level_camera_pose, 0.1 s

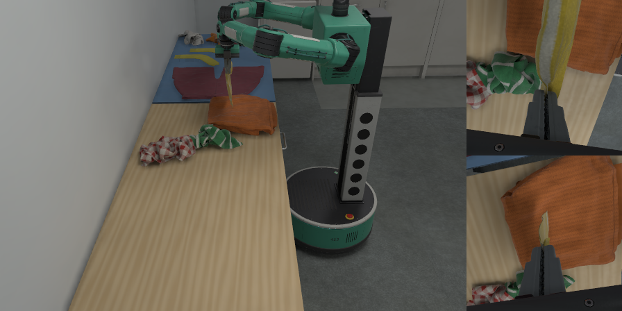R -44 773 2056, 0 100 0, 100 0 -3, 2. L -47 774 1849, -1 100 0, 100 1 -2, 2. Base. Camera 1896, -2 57 82, 100 3 0
R489693764500600500600500497002 L488694712499600500600501498002 B500500500

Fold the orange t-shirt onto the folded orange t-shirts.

R489693764500600500600500497000 L488694712499600500600501498000
